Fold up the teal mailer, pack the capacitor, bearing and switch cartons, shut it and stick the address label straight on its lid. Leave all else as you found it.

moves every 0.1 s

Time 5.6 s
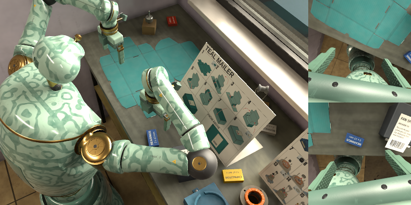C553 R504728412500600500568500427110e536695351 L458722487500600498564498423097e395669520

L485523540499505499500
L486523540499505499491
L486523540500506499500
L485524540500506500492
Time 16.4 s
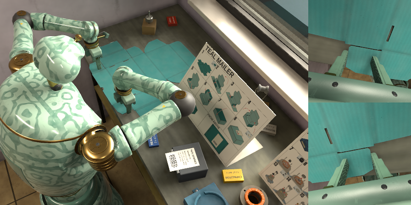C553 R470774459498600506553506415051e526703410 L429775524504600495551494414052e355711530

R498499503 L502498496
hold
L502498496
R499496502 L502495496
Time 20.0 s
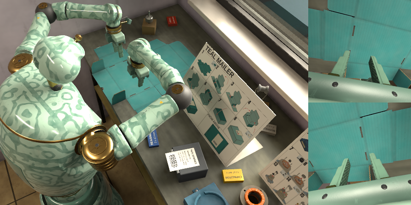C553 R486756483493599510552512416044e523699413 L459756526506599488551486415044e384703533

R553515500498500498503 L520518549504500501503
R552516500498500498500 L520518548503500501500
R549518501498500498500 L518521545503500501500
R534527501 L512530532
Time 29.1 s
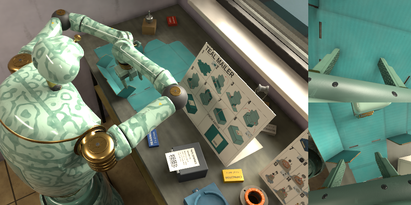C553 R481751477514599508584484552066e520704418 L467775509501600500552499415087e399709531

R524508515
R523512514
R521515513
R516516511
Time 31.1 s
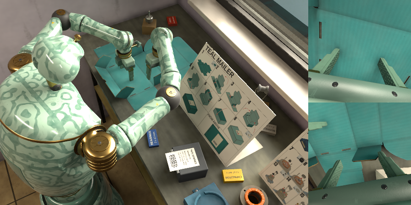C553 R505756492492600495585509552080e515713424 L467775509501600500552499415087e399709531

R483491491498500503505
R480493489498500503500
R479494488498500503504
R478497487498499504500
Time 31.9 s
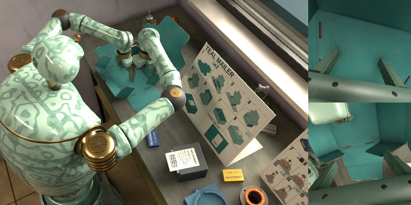C553 R490750482488599492584514552103e519708419 L467775509501600500552499415087e399709531

R480506488497500504503
R483507490497500504500
R486508492
R492507495
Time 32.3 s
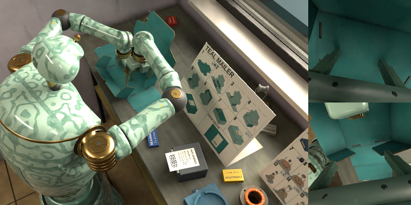C553 R483752479487599491584516552106e520708418 L467775509501600500552499415087e399709531

R497505498
hold
hold
R498506498500500500500
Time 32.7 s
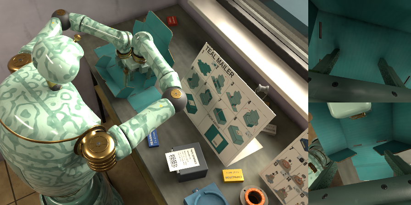C553 R483752478486599491584516552106e520708418 L467775509501600500552499415087e399709531

R497508496502499498500e502509498
R498509497503500496500
R501509500502500496500
R505506503502500496500
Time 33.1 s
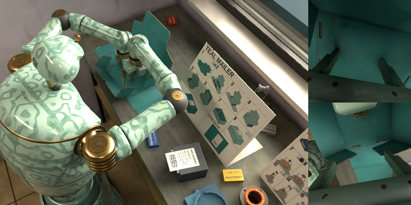C553 R483753478494600496585507553106e521710417 L467775509501600500552499415087e399709531

R509504506502500496500
R512505508502500496500
R512506507502500496500
R508507505501500497500
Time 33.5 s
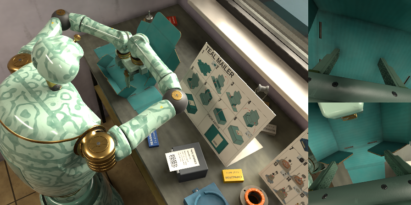C553 R487753480500600500585500553106e521709417 L467775509501600500552499415087e399709531

R504509502500500499490
R501511501
R500512500499500501479
R500513500499500501500
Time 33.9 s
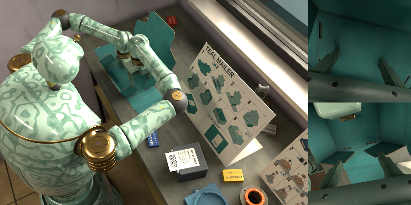C553 R487754480501600501585499553078e521710417 L467775509501600500552499415087e399709531

R501512500499500501483
R501514500
R501513500499500500486
R501515500
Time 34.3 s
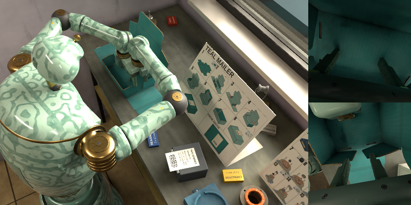C553 R487756480501600501585499553044e521711417 L467775509501600500552499415087e399709531

R500513501500500500482
R500514501
R501510500
hold
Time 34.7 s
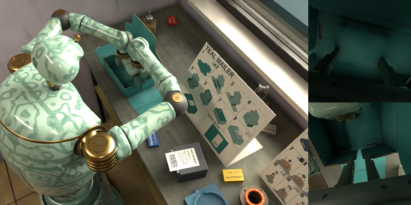C553 R487758480501600501585498553023e521713417 L467775509501600500552499415087e399709531

hold
R500513501 L498497500
R500516501498500501500 L497483501500500501495
L497464503
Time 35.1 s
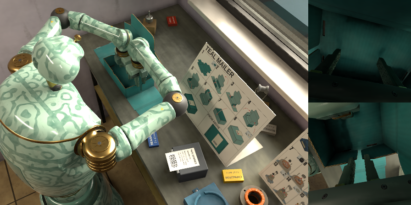C553 R487758480501600501585499553021e521713417 L466770509500600500552500415082e398707531

R500515500 L495454504500500500488
L493453509
L489459517500500500490
R500514501499500501503 L482475529499500500500
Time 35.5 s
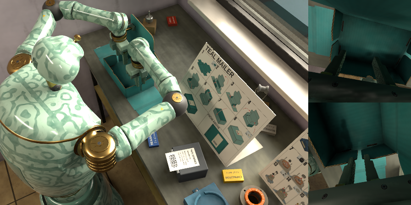C553 R487758480501600501585499553021e521713417 L462751514501600500552500415060e393696531

L477490539498500500500
L475500545498500500500
R500514500499500500504 L474502546
L475507544499500500500
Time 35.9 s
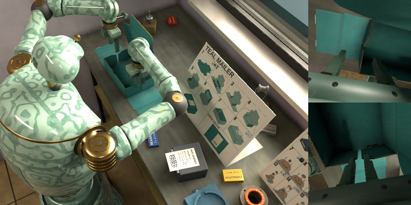C553 R487758481500600501585499553019e521713417 L451750532502600498552497415060e380698533

L476512543498500499500
L477519542
L479524540499500500500
L481529537499500499500
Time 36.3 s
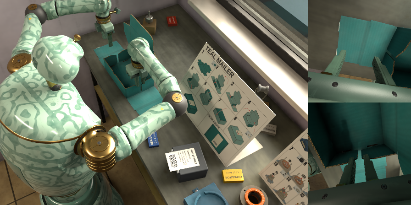C553 R487758481500600501585499553019e521713417 L441759549503600495552494415060e371704533

L484533533499500499500
L490537522
L497537510500500500500
L500527503
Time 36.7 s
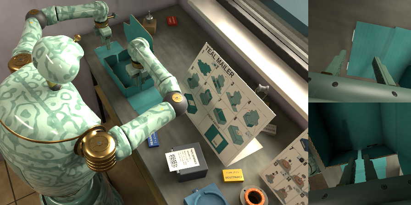C553 R487758481500600501585499553019e521713417 L437773557503600494552493415060e369711533

L501516501
hold
L501504500
hold
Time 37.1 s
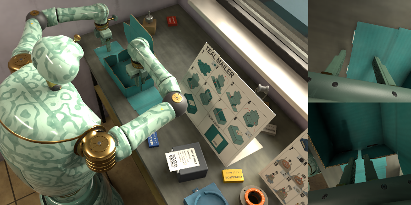C553 R487758481500600501585499553019e521713417 L437775557503600495552494415060e369712533

hold
L503503497
L505502494
L507501491
L507500491
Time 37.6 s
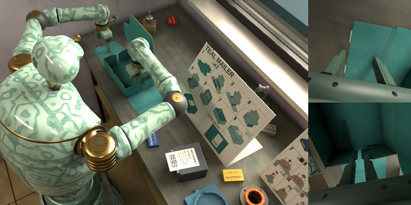C553 R487758481500600501585499553019e521713417 L438775555503600495552494415061e370712533

hold
L503499497
L503495497
L504490496
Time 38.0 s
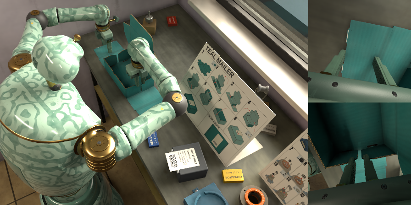C553 R487758481500600501585499553019e521713417 L439774554503600495552494415062e370712533

L505484493
L507479490
L510477487
L512478485
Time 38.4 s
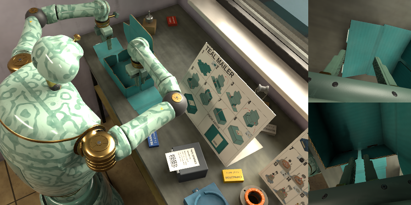C553 R487758481500600501585499553019e521713417 L440766552503600496552495415063e370708533

L513481482
L514485481
L513489482
L510493487
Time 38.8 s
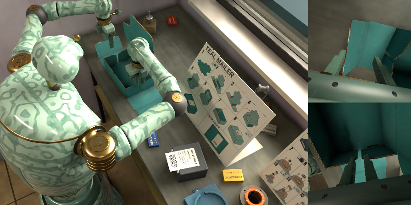C553 R487758481500600501585499553019e521713417 L444758546503600496552495415061e372705533

L502496500497501498500
L493497514496500498486
L485496527495500497500
L481496534495500497471
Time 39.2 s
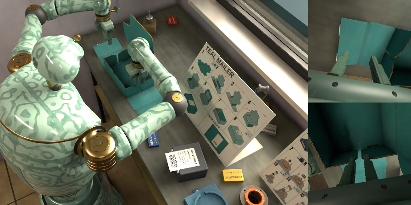C553 R487758481500600501585499553019e521713417 L442756550505599491552489415047e370705533

L480506534495500497500
L482517531494500496484
L488529522495500497500
L495534512498500498494
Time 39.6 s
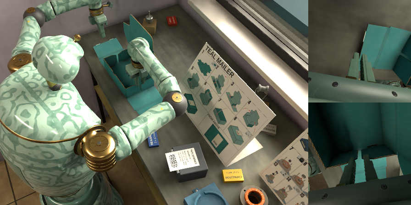C553 R487758481500600501585499553019e521713417 L434762563510598483551480416006e368709533

L499531504
L501524500500500500500
L502514499
hold
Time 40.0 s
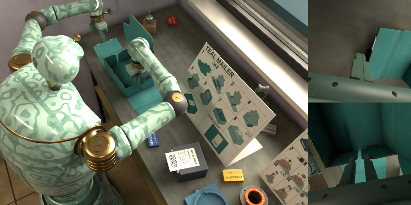C553 R487758481500600501585499553019e521713417 L433773563511598482551479416000e368714533

hold
hold
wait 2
L501502502
L502502502
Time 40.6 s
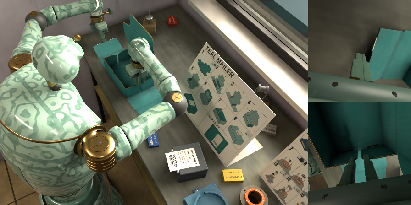C553 R487758481500600501585499553019e521713417 L434773563511598482551479416000e368714533

hold
hold
hold
R502513499 L503499495
R502513499499499500507 L507496488
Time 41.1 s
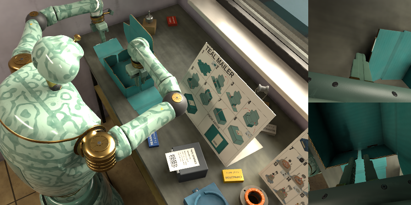C553 R487758481500600501585499553019e521713417 L434773563511598482551479416000e368714533

L512486484501500497500
L518476481501500494500e492489499
L525472476502500491500
L529472474503501489516
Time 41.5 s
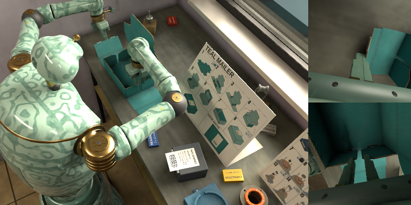C553 R487758481500600501585499553021e521713417 L440764555519597485550478416000e365710533

L528471475503501485500
L528473475504501483536
L530483471503502483500
L531494468502502485526
